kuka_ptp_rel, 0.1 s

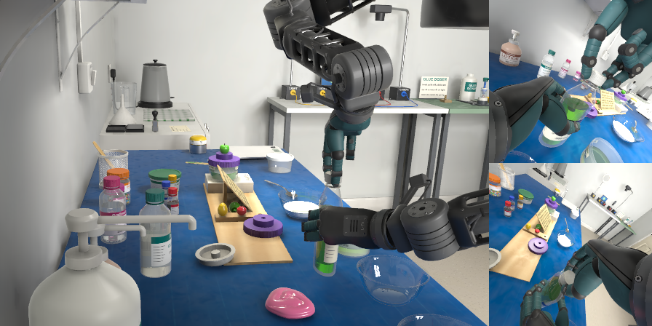R joints 64 -4 -104 91 78 -114 -156, 286 39 185, 0 0 -100, -21 -98 0, 23, tips 15 23 124, 24 61 125, 6 61 125, -10 43 55. L joints -27 27 -25 101 114 -22 -44, 290 43 90, -3 -89 -46, -99 9 -10, 33, tips 15 -23 125, 21 -71 125, 2 -71 125, -13 -70 121. Torso joints 493. Base. Camera 584 889 433, -15 -96 -25, -99 14 3

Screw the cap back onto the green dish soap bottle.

R: PTP_REL {A1 -0.07, A2 0.02, A3 -0.10, A4 -0.10, A5 -0.11, A6 0.11, A7 -0.09}
R: GRIP(7.8)
L: GRIP(18.0)
